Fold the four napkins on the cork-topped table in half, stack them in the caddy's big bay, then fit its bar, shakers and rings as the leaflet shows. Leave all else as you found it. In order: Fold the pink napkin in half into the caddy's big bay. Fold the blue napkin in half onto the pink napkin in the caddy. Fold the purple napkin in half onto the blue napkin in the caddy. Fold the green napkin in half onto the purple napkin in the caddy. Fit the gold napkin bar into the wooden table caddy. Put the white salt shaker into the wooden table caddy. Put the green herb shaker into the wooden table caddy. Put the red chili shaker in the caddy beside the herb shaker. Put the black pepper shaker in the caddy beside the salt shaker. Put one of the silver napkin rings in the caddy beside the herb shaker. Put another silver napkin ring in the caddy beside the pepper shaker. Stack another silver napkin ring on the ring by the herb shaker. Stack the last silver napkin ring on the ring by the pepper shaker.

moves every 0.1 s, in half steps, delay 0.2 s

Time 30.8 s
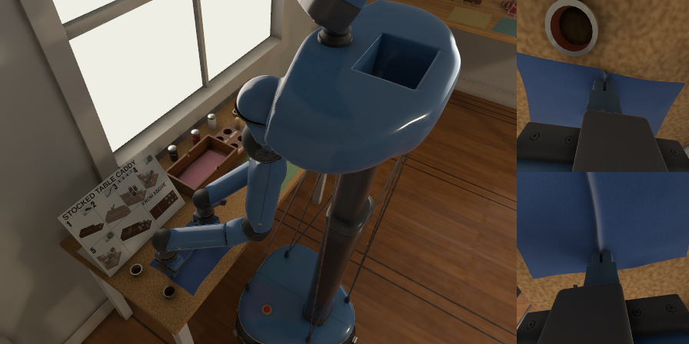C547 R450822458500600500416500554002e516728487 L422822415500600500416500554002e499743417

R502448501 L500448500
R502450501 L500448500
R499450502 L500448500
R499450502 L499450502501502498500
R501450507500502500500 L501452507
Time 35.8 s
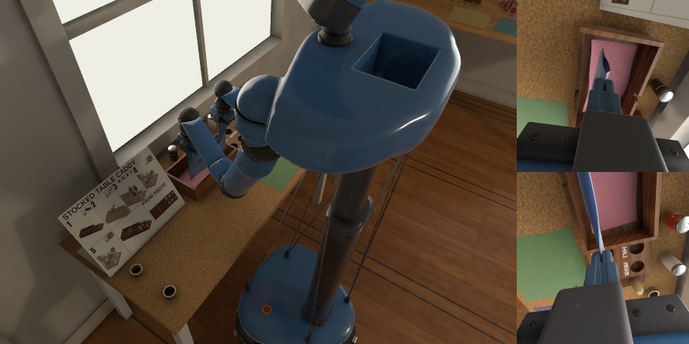C547 R458775562491599506417490555002e533737522 L430774519492599506417490555002e480733450

R458524529 L458524529503500503500
R458522529503500503500 L458522529
R459522527 L459522527501500503500
R462524526501500503500 L462524526503500503500
R465524523501500503500 L465524523
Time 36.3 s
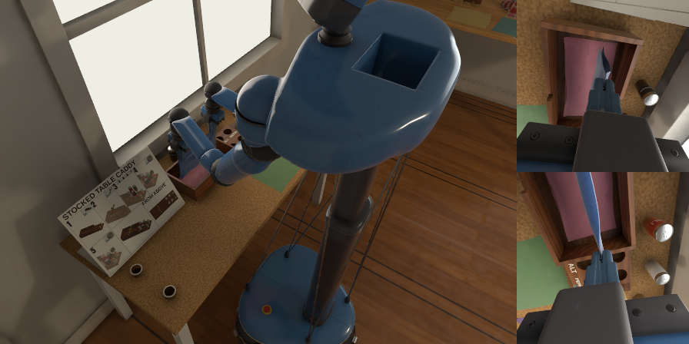C547 R446781570490599507417487555002e523732528 L418781527490599507417488555002e472727458

R474522517501500503500 L474522517
R482520512 L482520512
R488522508 L488522508
R494526504 L493524506
R503522499 L503524499
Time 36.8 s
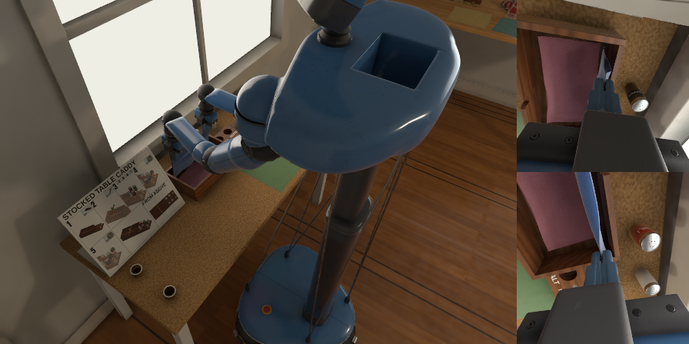C547 R438788575489599508417486554002e515726532 L410788532489599508417486555002e466719465

R511520494500500500500 L509520493500500500500
R515516489 L518516488
R519512486499500497500 L520512489498500499500
R520514487 L519516486
R518518488499500497500 L518518488499500497500
